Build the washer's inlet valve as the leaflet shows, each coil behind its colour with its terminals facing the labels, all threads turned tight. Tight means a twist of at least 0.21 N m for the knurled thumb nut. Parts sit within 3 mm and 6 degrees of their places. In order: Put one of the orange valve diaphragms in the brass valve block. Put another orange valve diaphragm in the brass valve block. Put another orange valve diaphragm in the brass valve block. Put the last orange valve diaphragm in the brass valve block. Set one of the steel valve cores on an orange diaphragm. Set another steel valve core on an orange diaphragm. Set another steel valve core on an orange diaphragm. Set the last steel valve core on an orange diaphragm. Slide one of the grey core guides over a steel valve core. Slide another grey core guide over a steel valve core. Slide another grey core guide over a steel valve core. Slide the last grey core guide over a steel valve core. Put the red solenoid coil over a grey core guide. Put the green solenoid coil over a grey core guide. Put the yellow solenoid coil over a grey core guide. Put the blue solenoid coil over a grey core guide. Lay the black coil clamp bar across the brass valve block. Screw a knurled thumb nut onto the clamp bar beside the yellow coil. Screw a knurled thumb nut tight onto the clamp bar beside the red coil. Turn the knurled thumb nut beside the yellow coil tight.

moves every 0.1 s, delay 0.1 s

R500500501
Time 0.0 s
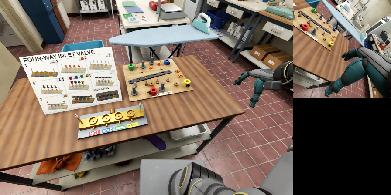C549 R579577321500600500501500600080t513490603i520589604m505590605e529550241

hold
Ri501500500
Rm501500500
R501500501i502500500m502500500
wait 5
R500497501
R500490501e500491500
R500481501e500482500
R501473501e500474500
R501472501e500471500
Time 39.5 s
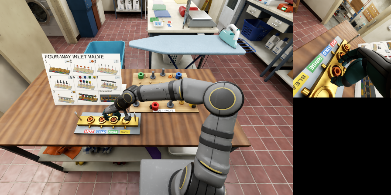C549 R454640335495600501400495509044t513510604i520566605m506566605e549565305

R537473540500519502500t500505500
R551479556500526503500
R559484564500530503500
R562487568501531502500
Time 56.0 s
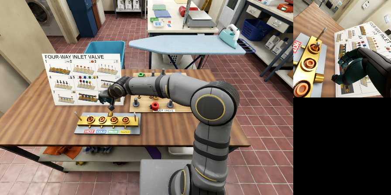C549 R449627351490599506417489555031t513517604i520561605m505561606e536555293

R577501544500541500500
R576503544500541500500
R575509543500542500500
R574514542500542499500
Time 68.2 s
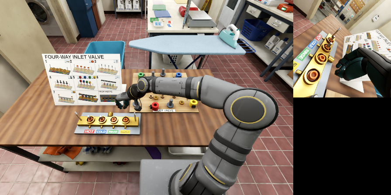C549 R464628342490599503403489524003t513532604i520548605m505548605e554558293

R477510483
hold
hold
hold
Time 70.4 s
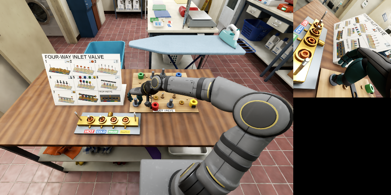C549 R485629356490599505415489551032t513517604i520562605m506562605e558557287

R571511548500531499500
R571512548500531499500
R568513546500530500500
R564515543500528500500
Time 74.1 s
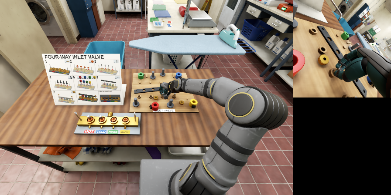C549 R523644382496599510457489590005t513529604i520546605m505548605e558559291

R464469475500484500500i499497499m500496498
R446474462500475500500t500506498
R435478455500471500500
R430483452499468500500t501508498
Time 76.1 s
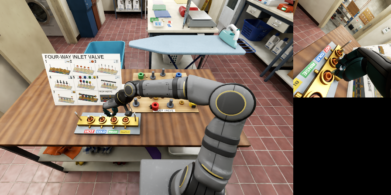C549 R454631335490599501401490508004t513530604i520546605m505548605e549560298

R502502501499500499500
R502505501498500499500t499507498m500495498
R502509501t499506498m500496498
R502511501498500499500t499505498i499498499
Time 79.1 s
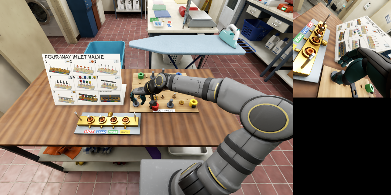C549 R489627354491600503412490547032t513517605i520561605m506562606e562557284

R581505543501527500500
R581508543501528500500
R580510543501528499500
R578517541501527499500
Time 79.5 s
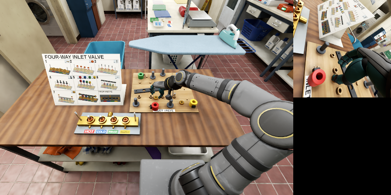C549 R514629367492599506429490570032t513517605i520561605m506562606e566557280

R572522538501525499500
R557526530500520499500
R540526522500515499500
R523520513
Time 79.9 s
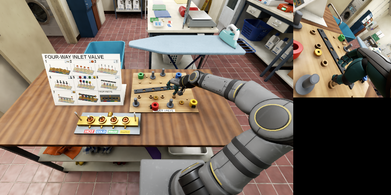C549 R536635379494599509451490586032t513517605i520561605m506562606e568560283

hold
hold
hold
hold
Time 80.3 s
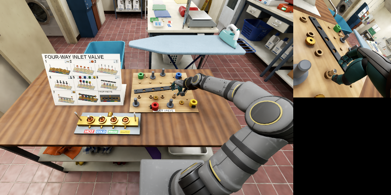C549 R542640382495599509457490590032t513517605i520561605m506562606e569561286

R499505499501500500500t500504500i500497500m500496499
R498510499501501500500t500503500i500499500m500498499
R499514499t500507499i500497500m500496499
R499515500t500501500i500499500m500499500
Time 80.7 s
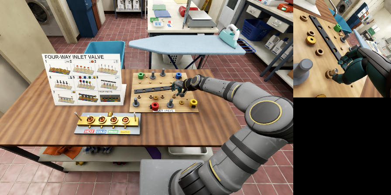C549 R542641382496599510457489590027t513520605i520560605m505560605e569562286

R500511500t500504500i500498500m500498500
Rt500500501i500498500
Rt500502500
Rt500499500m500499500
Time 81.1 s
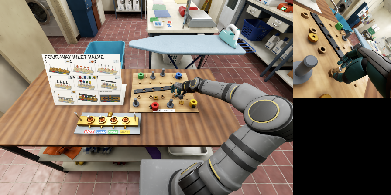C549 R542645382496599510458489590022t513523605i520558605m505558605e570563287

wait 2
Rt500503500i500497500m500498500
Rt500505500i500495500m500496500
Ri500495500m500496500
Rt500505500i500495500m500496500
Rt500505500i500495500m500496500
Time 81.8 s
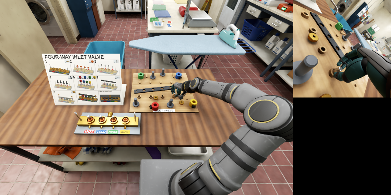C549 R542645382496599510458489590015t513526605i520553605m505554605e570563287

Ri500496500m500496500
Rt500501500i500499500m500499500
Rt500505498i500498499m500498499
Rt501509497i499496499m500497499
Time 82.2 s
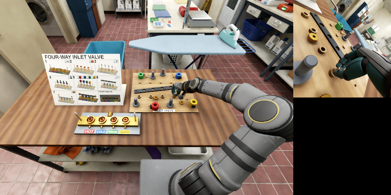C549 R542645382496599510458489590007t513529605i520549606m505551605e570563287

Rt501511496i499495498m500496498
R500498500t501509497m500495498
R499487500t500507498
R496474497500498500500t500505498i500497499m499496498
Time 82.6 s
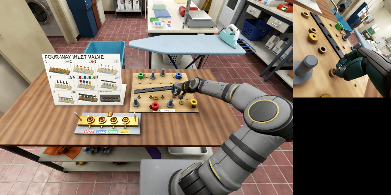C549 R542645382496599510458489590004t513532604i520548605m506550605e570563287

R480466487500487500500m499496499
R461465474500474500500
R443470463500462500500m500497499
R433474456500456500500t500507498m500496498
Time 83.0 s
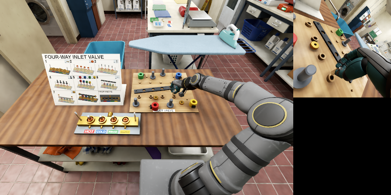C549 R537637379495599509449489585004t513531604i520547605m505550605e569560283

R427479452500453500500t500508498i499497499
R425483450500452501500t501509497m500495498
R424487449500451501500
R423491449499451501500
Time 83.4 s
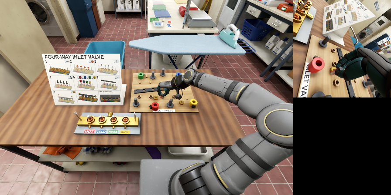C549 R516629365492599507416490554004t513532604i520547605m505550605e573562282

R422495449499451501500
R422498449499451500500
R424500450500452500500
R428502452500455500500
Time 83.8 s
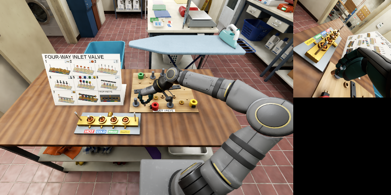C549 R492627350489599501401489506003t513532604i520547605m505550605e572567292

R442507461500463501500t500504499i499498499m500496498
R457512471499473501500
R476511483500484501500
R488507491
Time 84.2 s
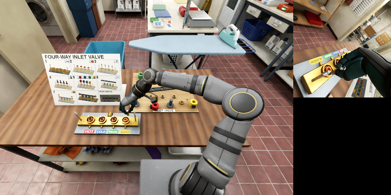C549 R473629337490599497407490464004t513531604i520547605m505550605e563572305

R496502497500497500500
hold
hold
hold
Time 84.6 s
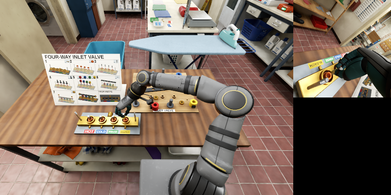C549 R469631335490599496410489458004t513531604i520547604m505550605e560573307

R502503500501500500500
R503506500502500499500
R503509500
R502511501502500499500
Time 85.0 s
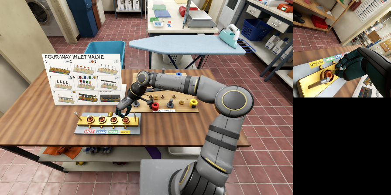C549 R470632335491600497410490457004t513531604i520547604m505550605e560573307

R501514500
R500515500
R501512500t499506498i500499500
hold
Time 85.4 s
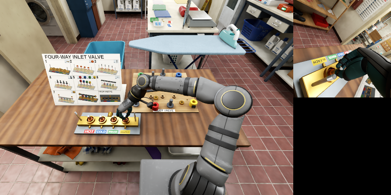C549 R470636335491600498410491457004t513531604i520547604m505550605e560574308

hold
hold
R500500500t500504499m500497499
Rt500501500i500499500m500499500
R500499500t500499500i500501500m500501500
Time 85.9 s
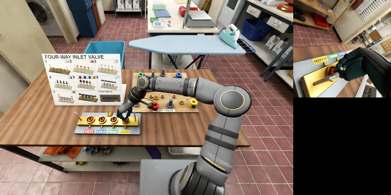C549 R470637335491600498410491457004t513531604i520547605m505550605e560574308

Rt500499500i500502500
Rt500498500i500503500m500502500
R501498501t500498500i500503500m500503500
R502487503500502500500t500493500i500506500m500506500
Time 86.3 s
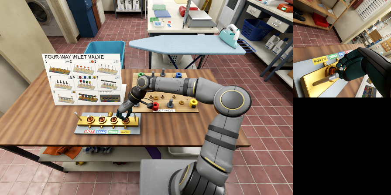C549 R470637335491600498410491457008t512530604i520549605m505551605e560574308

R503477507500505500500t500488500i500512500m500511500
R508474522500517500500t500486500i500514500m500512500
R513478538499530499500m500508500
R518487552499541499500
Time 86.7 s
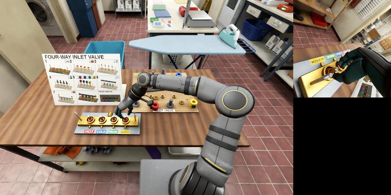C549 R471632337491600499408492462028t512520604i520559605m505561605e561572306

R521495560499546499500
R521501562499547500500
R521506561499546500500
R517511550500538500500
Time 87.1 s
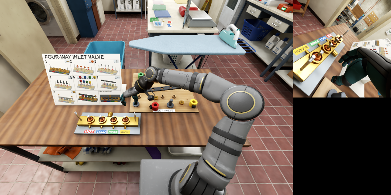C549 R476630353493600501400493505038t512514604i520565605m505565605e560567301

R513514537500528500500
R508512521501517500500
hold
hold
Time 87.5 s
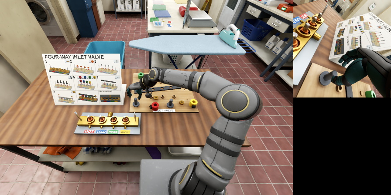C549 R481633367493600502408493539038t512514604i520565605m505565605e556564300

R501501501
hold
hold
hold
R501506498t500503500i500498500m500498500
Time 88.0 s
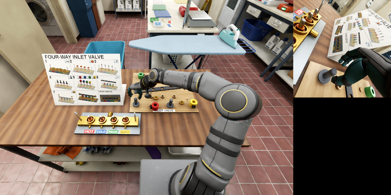C549 R481634367493600503409492542038t512514604i520565605m505565605e556564300

R501512497499500499500t500509500i500492500m500492500
R501516497t500512500i500489500m500489500
R500516498t500511500i500489500m500489500
R500511499t501502500i499500500m500499500
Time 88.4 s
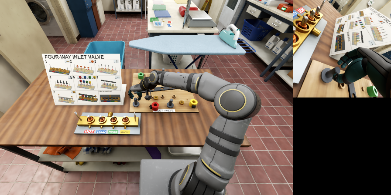C549 R481637367494600503409493542022t512522604i520557605m505557605e556564301

Rt501507498i499498499m500497499
Rt500502500i500497500m500497500
Rt500503499i500497500m500497500
Rt500507498i500496499m500496499
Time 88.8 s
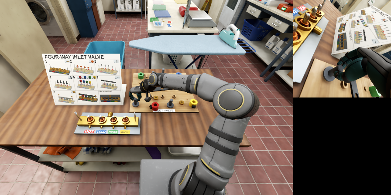C549 R481640367494600502409494542014t513527604i520554605m505553605e556565302

Rt501514495i499494498m500494497
hold
R500498500t501513495i499494498m500493497
R498489499t501513496
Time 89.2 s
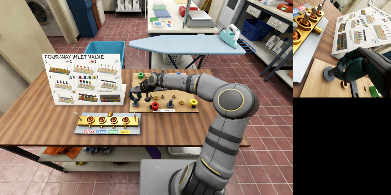C549 R481640367494600502409494542011t513528603i520553605m505552605e556565301

R493478496500499500500
R477470487500497500500
R459467478500496500500
R442467469500494500500
